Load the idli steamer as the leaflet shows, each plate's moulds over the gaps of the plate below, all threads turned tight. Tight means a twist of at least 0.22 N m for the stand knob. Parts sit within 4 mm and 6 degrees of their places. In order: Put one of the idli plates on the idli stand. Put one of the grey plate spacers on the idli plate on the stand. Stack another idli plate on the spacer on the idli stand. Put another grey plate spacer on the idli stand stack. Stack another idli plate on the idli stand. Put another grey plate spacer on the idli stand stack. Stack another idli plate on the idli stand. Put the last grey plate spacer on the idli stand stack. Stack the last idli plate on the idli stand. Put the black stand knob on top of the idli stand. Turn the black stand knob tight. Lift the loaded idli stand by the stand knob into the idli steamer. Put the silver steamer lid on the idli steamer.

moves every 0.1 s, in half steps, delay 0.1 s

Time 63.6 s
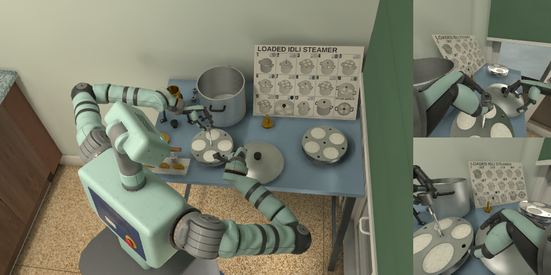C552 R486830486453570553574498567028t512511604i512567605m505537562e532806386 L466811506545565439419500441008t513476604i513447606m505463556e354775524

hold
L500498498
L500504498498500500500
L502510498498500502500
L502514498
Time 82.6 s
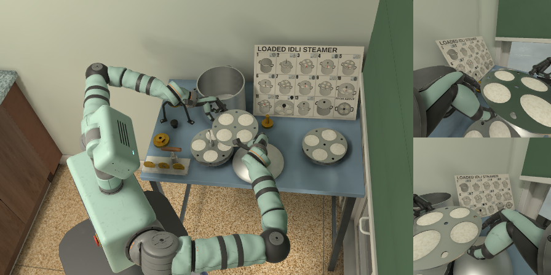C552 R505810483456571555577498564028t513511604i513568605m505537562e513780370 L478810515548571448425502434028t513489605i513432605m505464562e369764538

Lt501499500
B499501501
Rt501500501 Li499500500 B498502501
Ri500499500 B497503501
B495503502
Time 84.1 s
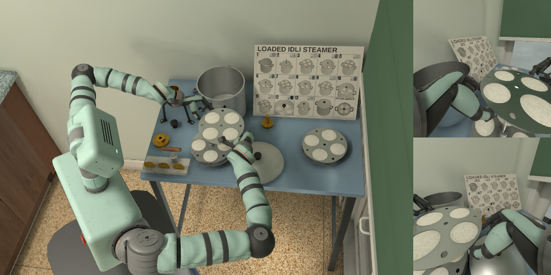C552 R492810487455571554575498566028t513511604i513568605m505537562e503780374 L464810518549571449427502432028t513489604i513433605m505464562e354764538

B495504502
B496503502
B497502501
B498502500
hold
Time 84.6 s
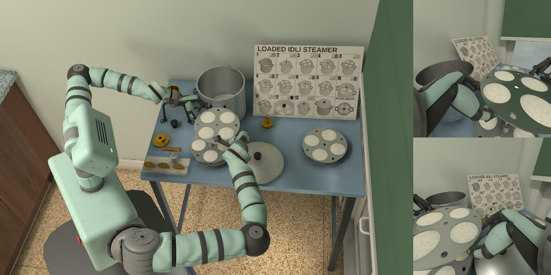C552 R489810488454571554575498566028t513511604i513568605m505537562e500780375 L461810518549571449427502432028t513489604i513433605m505464562e351764538

B498501501
Rt500500501 B497502501
B495503502
B494504502
B493505502
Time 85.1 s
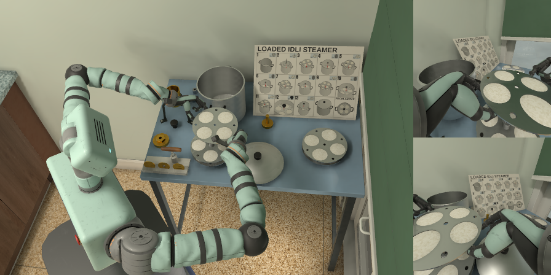C552 R486810489454571554575498566029t512511605i513568605m505537562e498780375 L458810519549571450427502431028t513489604i513433605m505464562e348764538

B493506503
B493506503
B493505502
Rt501501499 B495503502
Li501500499 B497502501
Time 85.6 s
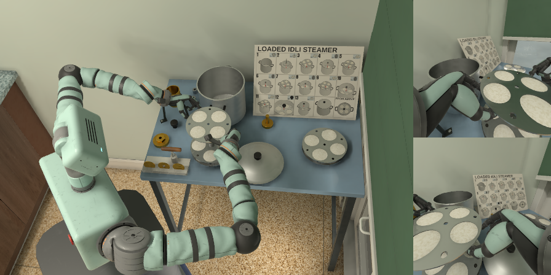C552 R480810490454571553574498567028t513511605i513568605m505537562e494780377 L452810520550571450428502431028t513489604i513433605m505464562e342764539

hold
hold
hold
hold
Li500499501
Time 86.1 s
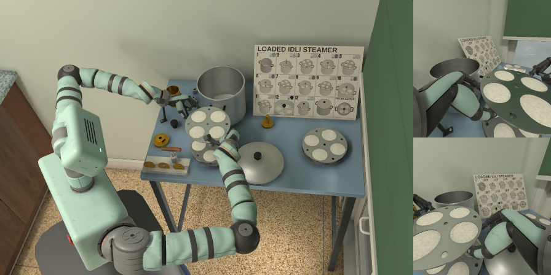C552 R480810490453571553574498567028t513512604i513568605m505537562e493780377 L452810520550571450428502431028t513489604i513433604m505464562e342764539

Rt500499501
hold
hold
R500508496t501500500 L500508496i500501500
R502518494 L502518494
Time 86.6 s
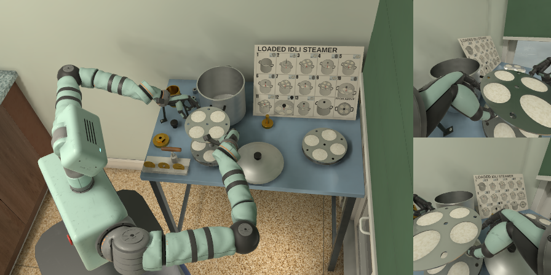C552 R480811490453571553574498567029t512510605i513567605m505537562e493780377 L452811520550571450428502431029t513489604i513432605m505464562e342765539

R502520494 L502520494
R502520496 L502520494
R500520496 L502518494
R500520494 L500518496i499501500
R500516496t501501499 L500518496
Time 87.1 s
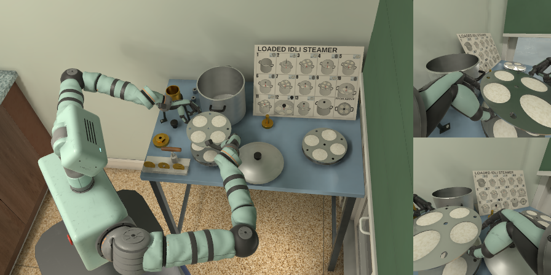C552 R481817489453571553574498567029t513511605i513567605m505537562e492785376 L453817519550571450428502431028t513489604i513433605m505464562e343770539

R498514498t500501499 L500518496
R498520498 L498520496
R500526496 L498524496i501500500
R500536496 L500536496
R498546498t500500501 L500546498t502500500
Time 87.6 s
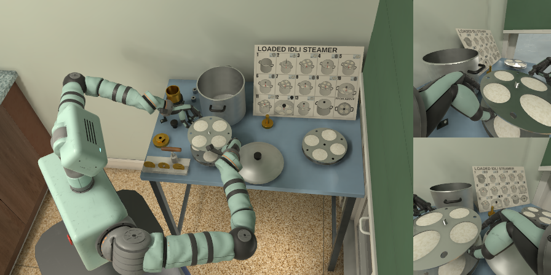C552 R481825489453571553574498567028t513511604i513567605m505537562e491790376 L453825519550571450428502431028t513489604i512433605m505464562e344776538

R498548498 L500548496
R498540496 L498540496
R500526496 L498526498t501500500
R498514496 L500514498
R500506496 L498506498
